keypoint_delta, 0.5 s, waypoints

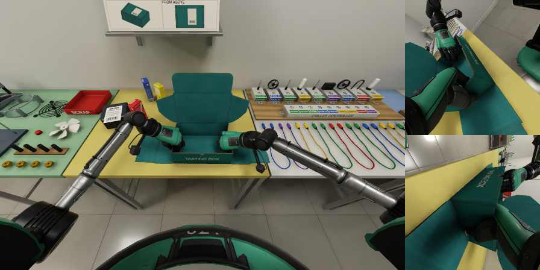R 107 523 385, 1 76 66, -99 9 -9, 0, tips 14 39 124, 19 52 126, 4 50 123, -12 46 121, -27 48 109. L -118 512 345, 0 99 17, -100 -1 4, 1, tips 16 -37 124, 20 -53 126, 3 -53 126, -12 -45 120, -28 -49 110. Base. Head 0 48. Camera 1393, 0 77 64, 100 0 0

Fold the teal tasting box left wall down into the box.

R497510498501504496501504496t505531485i500481492m500495498r500498499l500500500 L499501501481500501521500499t499508500i500488500m500489500r500484501l500483500 B500500500
